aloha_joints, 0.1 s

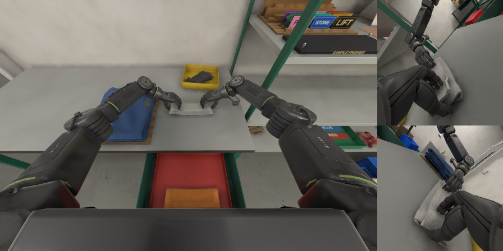R joints 70 22 -81 40 129 -64 -94, 627 -106 161, 9 23 -97, -2 97 23, 41, tips 11 7 104, 17 61 105, 4 61 105, -10 61 102, -23 64 92. L joints 65 22 -70 46 116 -63 -86, 619 78 162, 9 -23 -97, 1 97 -23, 44, tips 11 -5 105, 17 -63 105, 3 -62 105, -10 -62 103, -23 -70 92. Torso joints 663. Base. Head 0 54. Camera 123 0 685, 58 0 -81, 0 -100 0
[1.133, 0.376, -1.220, 0.809, 2.027, -1.107, -1.496, 0.55, 0.011, -0.005, 0.105, 0.017, -0.063, 0.105, 0.003, -0.062, 0.105, -0.010, -0.062, 0.103, -0.023, -0.070, 0.092, 1.218, 0.384, -1.415, 0.691, 2.259, -1.124, -1.634, 0.51, 0.011, 0.007, 0.104, 0.017, 0.061, 0.105, 0.004, 0.061, 0.105, -0.010, 0.061, 0.102, -0.023, 0.064, 0.092, 0.663, 0.000, 0.000, 0.000, -0.002, 0.951]

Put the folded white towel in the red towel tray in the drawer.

[1.118, 0.353, -1.200, 0.769, 2.048, -1.111, -1.533, 0.32, 0.013, -0.011, 0.105, 0.017, -0.058, 0.105, 0.003, -0.056, 0.105, -0.010, -0.056, 0.102, -0.023, -0.064, 0.092, 1.202, 0.351, -1.392, 0.630, 2.282, -1.147, -1.670, 0.28, 0.013, 0.014, 0.104, 0.017, 0.056, 0.105, 0.004, 0.056, 0.105, -0.010, 0.056, 0.102, -0.023, 0.060, 0.092, 0.662, 0.000, 0.000, 0.000, -0.001, 0.951]
